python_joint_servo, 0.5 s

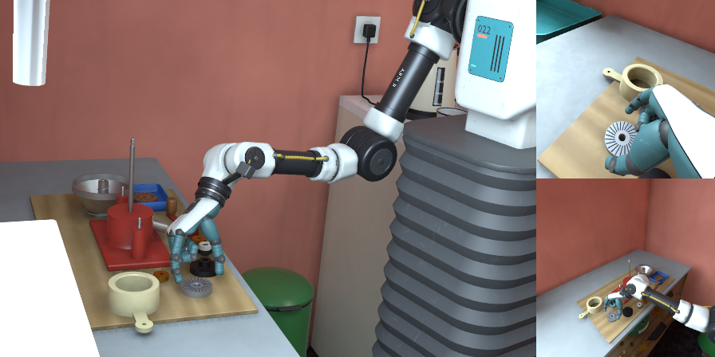R joints 19 5 81 28 -61 6, 559 -180 48, 1 45 -89, 100 -4 0, 46, tips 15 5 124, 15 88 125, 6 43 74, -10 40 66, -21 39 59. Torso joints 412. Base. Camera 1273 969 714, -56 -76 -33, -82 57 8
arm.servo_j([0.325, 0.090, 1.415, 0.492, -1.065, 0.105])
arm.gripper.move(0.046)
arm.move_thumb(0.015, 0.005, 0.124)
arm.move_index(0.015, 0.088, 0.125)
arm.move_middle(0.006, 0.043, 0.074)
arm.move_ring(-0.010, 0.040, 0.066)
arm.move_little(-0.021, 0.039, 0.059)
torso.move(0.412)
base.move(0.000, 0.000, 0.000)

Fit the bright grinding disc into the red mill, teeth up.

arm.servo_j([0.334, 0.096, 1.322, 0.527, -0.985, 0.062])
arm.move_index(0.015, 0.089, 0.125)
